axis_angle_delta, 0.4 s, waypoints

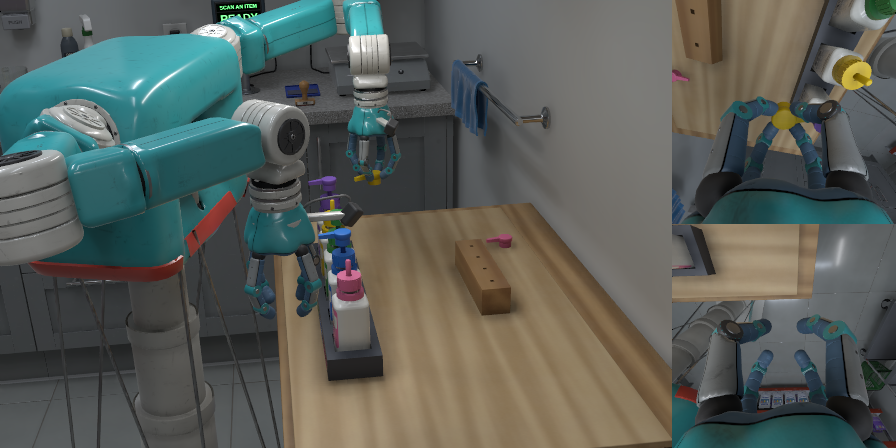R 331 -332 246, 1 0 -100, -49 -87 -1, 41, tips 0 -27 123, 28 0 123, 0 27 123, -28 0 123. L 343 229 218, 1 0 -100, -21 -98 0, 22, tips 0 18 122, 18 0 122, 0 -17 123, -17 0 123. Base. Camera 609 -1228 730, -21 90 -38, 98 21 -5

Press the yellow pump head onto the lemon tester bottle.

right position: -0.1 -1.6 -0.6; rotation: 0.38 0.92 -0.07 0.5; gripper: 4.1; index: 0.0 0.0 0.0; middle: 0.0 0.0 0.0; ring: 0.0 0.0 -0.1
left position: -5.3 -5.8 1.6; rotation: 0.02 0.02 -1.00 14.8; gripper: 0.7; thumb: 0.0 -1.0 -0.5; index: -1.3 0.0 -0.6; middle: 0.0 1.6 -0.8; ring: 1.5 0.0 -0.7
base: 0.0 0.0 0.0
